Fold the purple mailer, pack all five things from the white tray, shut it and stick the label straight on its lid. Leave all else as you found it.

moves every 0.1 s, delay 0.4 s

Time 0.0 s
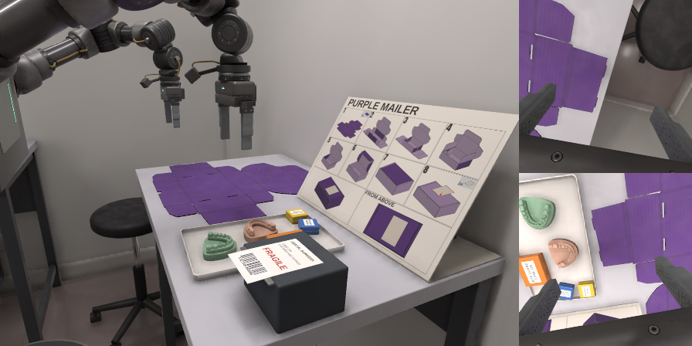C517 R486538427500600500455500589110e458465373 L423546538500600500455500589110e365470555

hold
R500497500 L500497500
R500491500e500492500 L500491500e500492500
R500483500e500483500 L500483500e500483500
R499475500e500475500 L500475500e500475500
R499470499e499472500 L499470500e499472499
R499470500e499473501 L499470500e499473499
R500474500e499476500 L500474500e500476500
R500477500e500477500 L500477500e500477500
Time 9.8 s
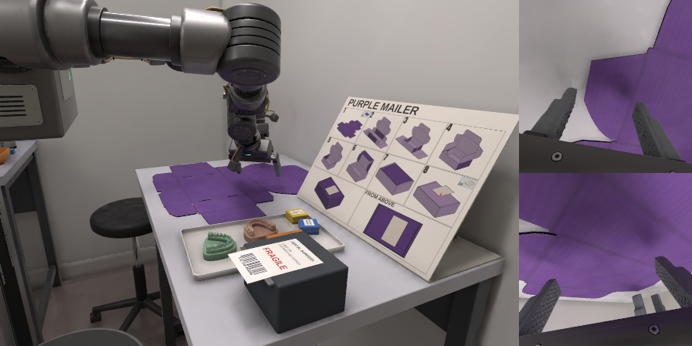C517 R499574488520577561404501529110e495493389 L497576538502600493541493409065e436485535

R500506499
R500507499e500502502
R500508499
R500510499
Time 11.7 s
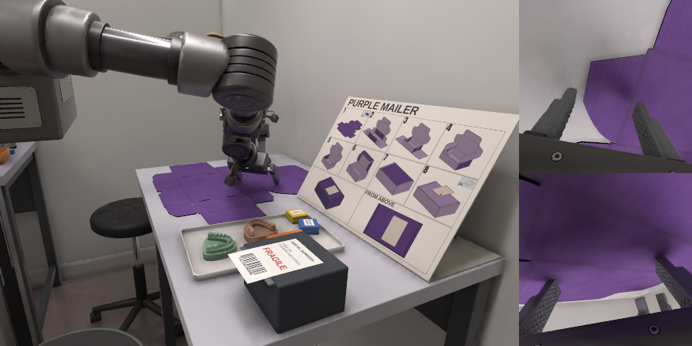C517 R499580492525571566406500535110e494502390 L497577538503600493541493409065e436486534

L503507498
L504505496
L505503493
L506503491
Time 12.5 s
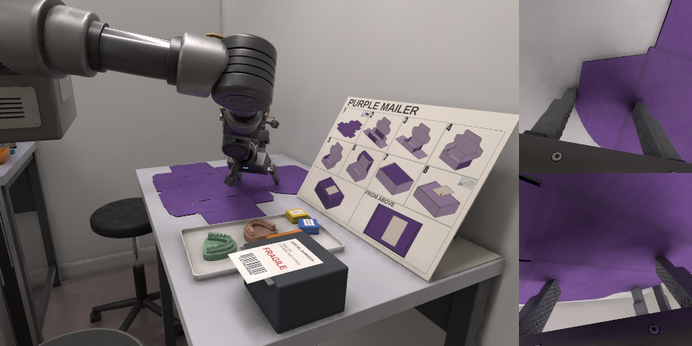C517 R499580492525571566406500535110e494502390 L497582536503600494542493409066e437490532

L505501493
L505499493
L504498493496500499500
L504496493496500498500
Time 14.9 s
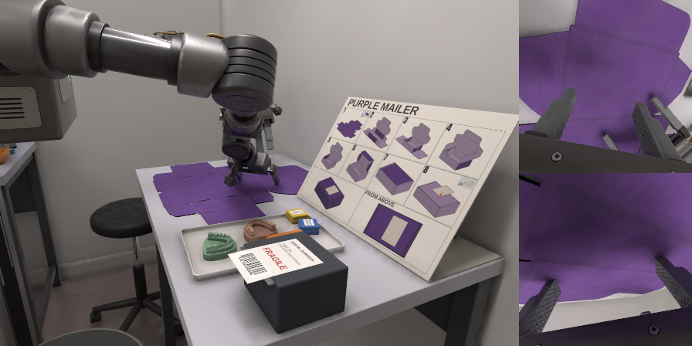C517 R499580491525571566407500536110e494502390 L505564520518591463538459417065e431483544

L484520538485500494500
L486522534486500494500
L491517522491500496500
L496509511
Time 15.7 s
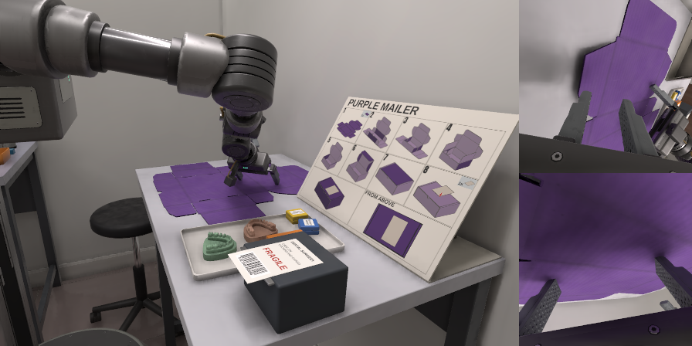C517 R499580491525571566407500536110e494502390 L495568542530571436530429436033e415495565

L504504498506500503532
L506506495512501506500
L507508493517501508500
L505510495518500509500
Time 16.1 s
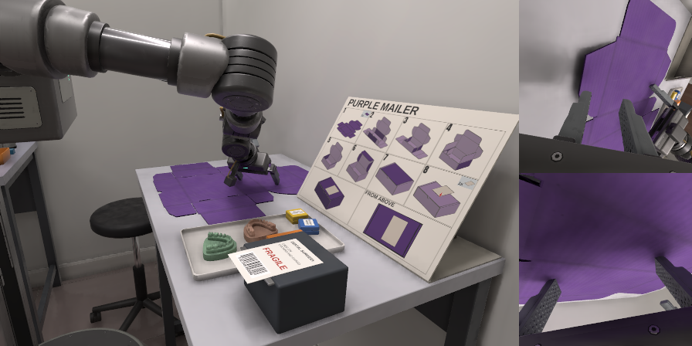C517 R499580491525571566407500536110e494502390 L495568542530571436530429436033e414496565

L504512497518500509500
L503514498518500509500
L503514499518501508500
L503514499518501508500
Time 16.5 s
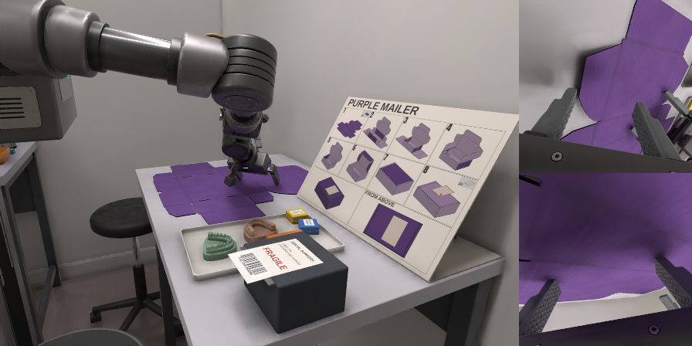C517 R499580491525571566407500536110e494502390 L496570540524582448534443425065e419492561

L502513499518500509500
L503512498517500508500
L505511492511500505500
L508509488
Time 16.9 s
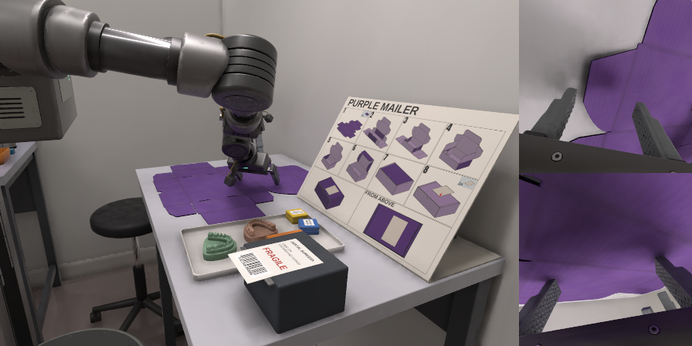C517 R499580491525571566407500536110e494502390 L497575539514594469538466414065e426488552

L507503487501500501500
L507494489
L507489488497501499500
L507487487494501498500
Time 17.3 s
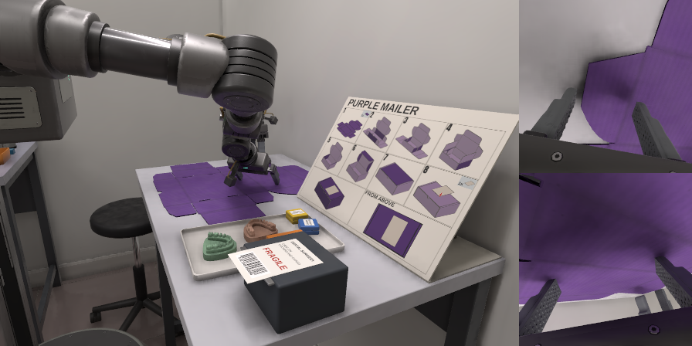C517 R499580491525571566407500536110e494502390 L498579536506599486540485410065e434488539

R499513501 L508487486492501497500
L509487484491501496500
L510487481490501496500
L510487481490500496500
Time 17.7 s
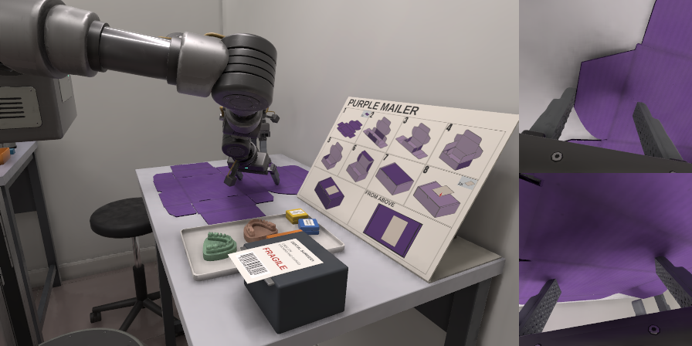C517 R499580491525571566407500536110e494502390 L499576534506599487541486410067e435487535

R499513501 L511488480490500496500
L511491480490500496500
L509495483491500496500
L508496487491500496500
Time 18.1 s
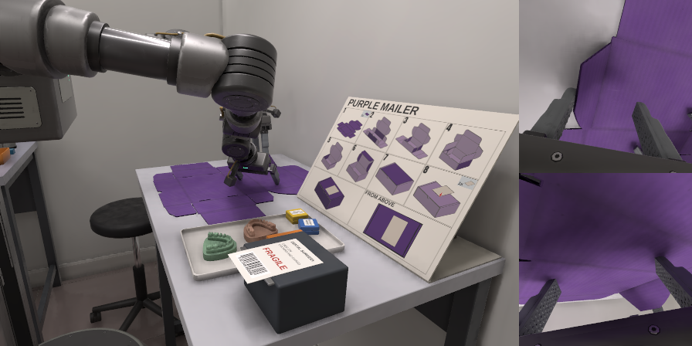C517 R499580491525571566407500536110e494502390 L501570529510597478539476411066e434484538

L506490493491500496500
L503484499490500496468
L496487514488500495500
L489496529486500494500
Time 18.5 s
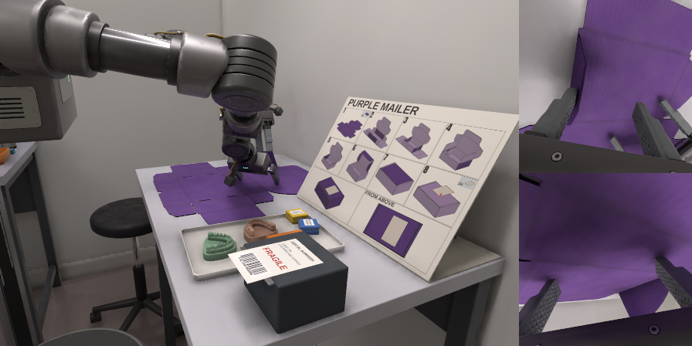C517 R499580491525571566407500536110e494502390 L504566522515593468538464415066e433483541

L483507541485500494500
L483513542485500494500
L484520539485500494500
L487522534486500494500
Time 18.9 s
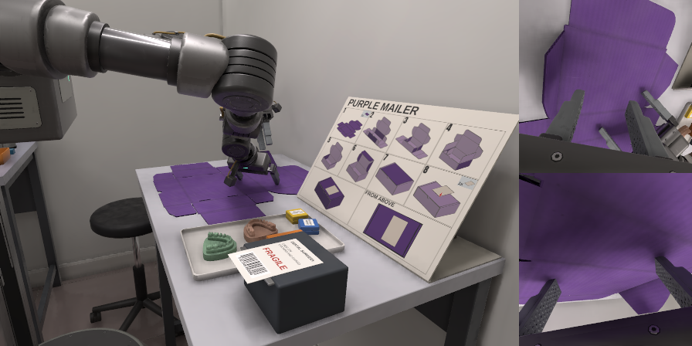C517 R499580491525571566407500536110e494502390 L504561523520587455535451420041e429483547

L491517523491500496500
L497509511496500498500
L501503502
hold
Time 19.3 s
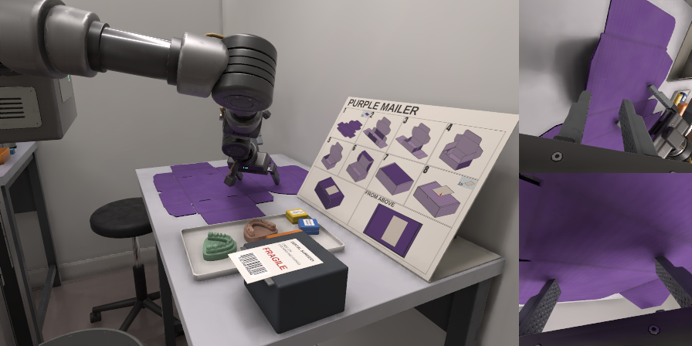C517 R499580491525571566407500536110e494502390 L497566537527575440530434431034e419491561

hold
hold
hold
L502502501
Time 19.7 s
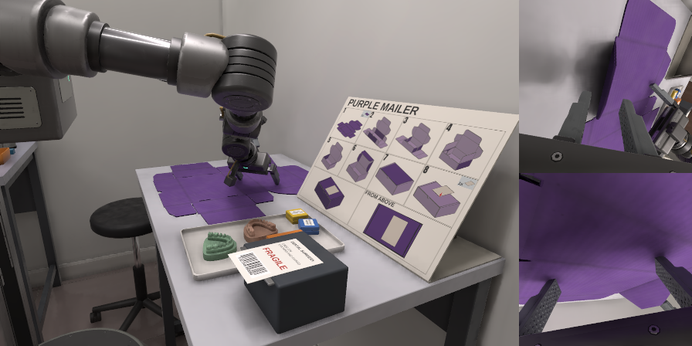C517 R499580491525571566407500536110e494502390 L495568541529571435529429435034e416496563

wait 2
L506508494502500501490
L509514487503500502476
L510520484501500501500
L508520486497500500500
L507518489498500500500
L506513491501500501500
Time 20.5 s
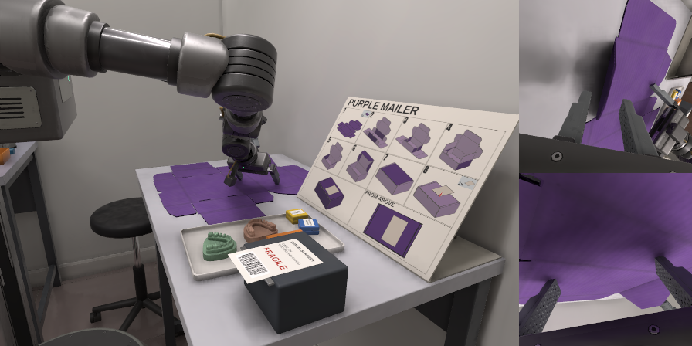C517 R499580491525571566407500536110e494502390 L496569541529571436529430435034e416496563

L505507495503500501500
hold
L502502501
L501502502500500500490
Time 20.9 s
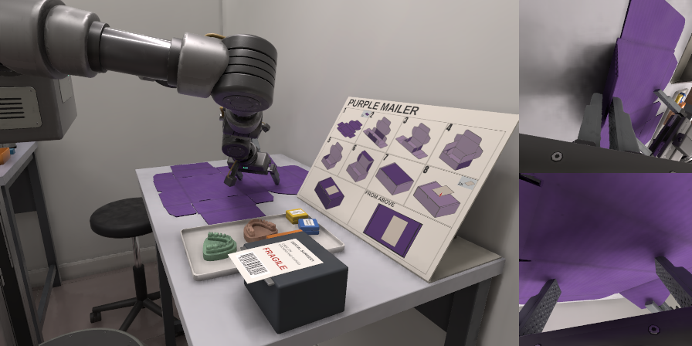C517 R499580491525571566407500536110e494502390 L498576535528571435529430435010e420501558

hold
hold
L502502501
hold
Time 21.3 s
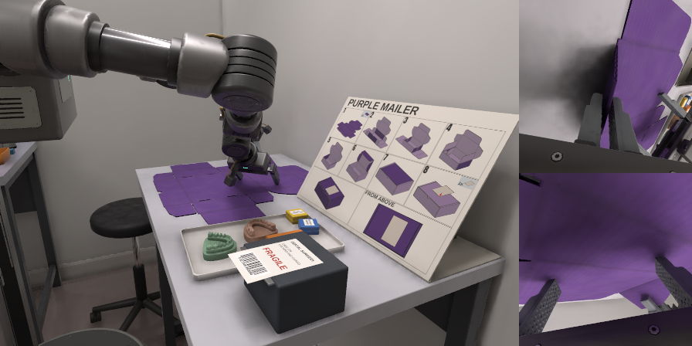C517 R499580491525571566407500536110e494502390 L499577533527573437530432433010e421501557

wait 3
R499503501
R496495499
R479491490e502491494
R462489479e503492486
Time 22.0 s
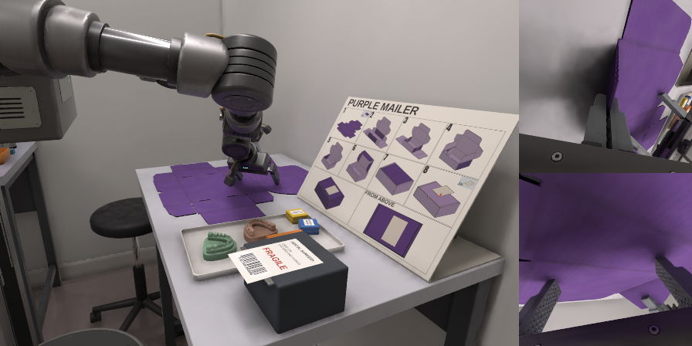C517 R499580491525571566407500536110e494502390 L499577533527573437530432433002e421501557

R447492470e502497484
R443495468e500502488
R443498469e499506493
R444501470500501500500e499509499
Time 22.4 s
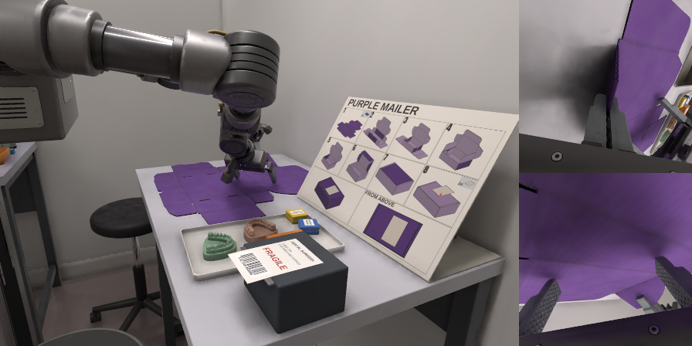C517 R494578489524572565406500535110e495500389 L500577534527572437529431434002e421501557

R446503471
R447503473
R452504476
R458505480
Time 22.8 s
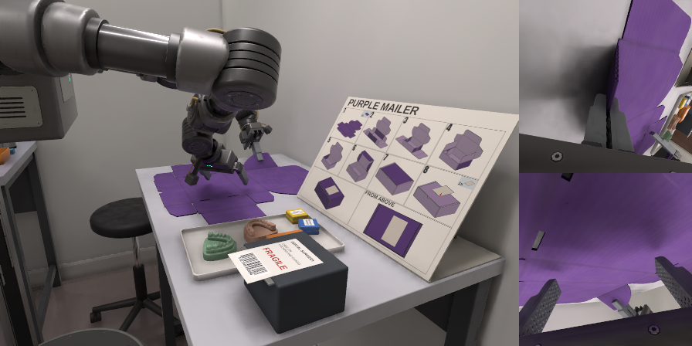C517 R473576478524572565406500535110e495500384 L500577534527573437529431433002e421501557

R472509487
R488511494
R499511498
R501508499 L500501500500500499500
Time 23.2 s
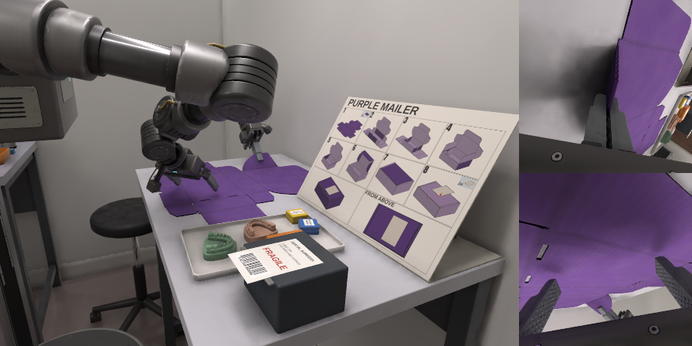C517 R454577468525572565407500536110e494506387 L500577534527573437529431433002e421501557

R500508500 L498494499500500493500
R500510500 L497486499500500485500
L495479498499500480500
L493476498499501480500
